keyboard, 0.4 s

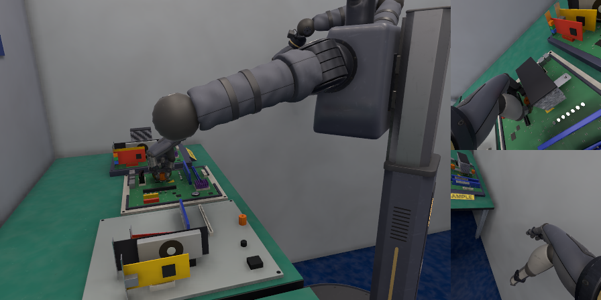R 239 95 1416, 0 100 0, -80 0 60, 96, tips 15 -12 123, 21 106 124, 4 106 125, -13 107 122, -28 104 102. L -209 347 920, 0 100 0, 98 0 17, 4, tips 14 -34 124, 17 -61 126, 6 -45 70, -10 -41 62, -22 -41 56. Base. Camera 388, -1 29 96, 100 3 0

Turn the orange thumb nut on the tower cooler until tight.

L> x4 thumb 0 -3 0 index 0 1 -1 ring 0 0 1
